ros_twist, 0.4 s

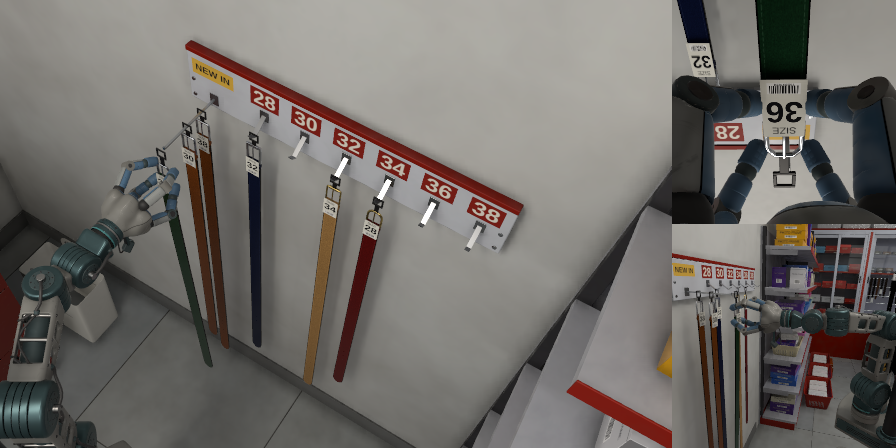R 423 514 1261, 87 50 0, -35 61 71, 50, tips 0 -33 155, 33 0 156, 0 36 157, -35 0 156. Base. Camera 201 -415 2443, 34 46 -82, 87 -49 9

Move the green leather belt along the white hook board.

twist: {linear: {x: 0.055, y: -0.170, z: 0.003}, angular: {x: 0.00, y: 0.00, z: 0.00}}
gripper: {position: 0.035}
thumb: {thumb_x: 0.000, thumb_y: 0.000, thumb_z: 0.000}
index: {index_x: 0.000, index_y: 0.000, index_z: 0.000}
middle: {middle_x: 0.000, middle_y: 0.000, middle_z: 0.000}
ring: {ring_x: 0.000, ring_y: 0.000, ring_z: 0.000}
cmd_vel: {linear: {x: 0.000, y: 0.000}, angular: {z: 0.000}}
